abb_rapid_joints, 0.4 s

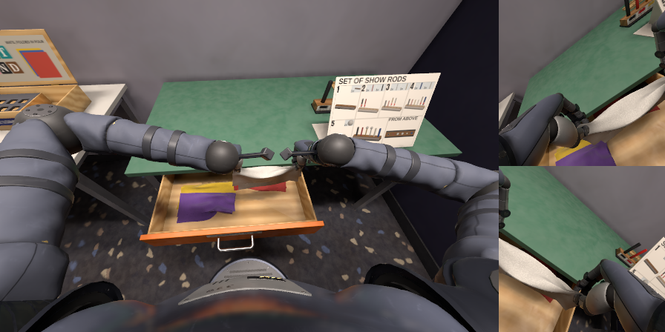R joints 60 58 -73 132 37 -82 72, 459 -189 907, 0 0 -100, 100 2 0, 0, tips 16 37 124, 23 52 126, 5 52 126, -12 47 122, -27 49 109. L joints 88 25 -104 123 43 -84 107, 454 17 907, 0 -7 -100, -100 -2 0, 0, tips 16 -42 123, 22 -55 126, 4 -55 125, -12 -49 122, -27 -51 109. Torso joints 679. Base. Head -3 54. Camera 123 -4 1380, 58 -3 -81, -5 -100 0
T_ROB_R: MoveAbsJ [59.6,57.7,-72.7,132.3,37.3,-81.6,71.6], vmax, fine, tool0;
T_ROB_R: g_MoveTo 0.4;
T_ROB_R: Set_thumb [16.3,36.7,124.4];
T_ROB_R: Set_index [22.5,52.1,126.0];
T_ROB_R: Set_middle [4.6,52.2,125.7];
T_ROB_R: Set_ring [-12.4,47.2,121.9];
T_ROB_R: Set_little [-27.2,49.1,109.3];
T_ROB_L: MoveAbsJ [88.2,24.9,-103.8,122.8,43.4,-84.0,107.0], vmax, fine, tool0;
T_ROB_L: g_MoveTo 0.0;
T_ROB_L: Set_thumb [16.1,-42.0,123.0];
T_ROB_L: Set_index [21.7,-55.4,125.6];
T_ROB_L: Set_middle [4.1,-54.6,125.1];
T_ROB_L: Set_ring [-12.2,-49.0,121.8];
T_ROB_L: Set_little [-27.2,-51.0,109.4];
Set_torso [678.8];
Set_base [0.0,0.0,0.0];
Set_head [-3.0,54.3];

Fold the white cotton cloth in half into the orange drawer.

T_ROB_R: MoveAbsJ [52.4,60.2,-76.2,137.0,30.9,-80.6,76.0], vmax, fine, tool0;
T_ROB_R: g_MoveTo 0.0;
T_ROB_R: Set_thumb [17.7,59.4,115.3];
T_ROB_R: Set_index [19.7,39.0,120.5];
T_ROB_R: Set_middle [4.8,44.9,122.2];
T_ROB_R: Set_ring [-12.4,47.1,121.9];
T_ROB_R: Set_little [-27.2,49.0,109.3];
T_ROB_L: MoveAbsJ [82.9,22.9,-107.8,126.5,39.0,-86.7,113.6], vmax, fine, tool0;
T_ROB_L: Set_thumb [17.8,-58.9,116.0];
T_ROB_L: Set_index [20.3,-43.7,121.4];
T_ROB_L: Set_middle [4.3,-48.9,122.5];
T_ROB_L: Set_little [-27.0,-51.0,109.4];
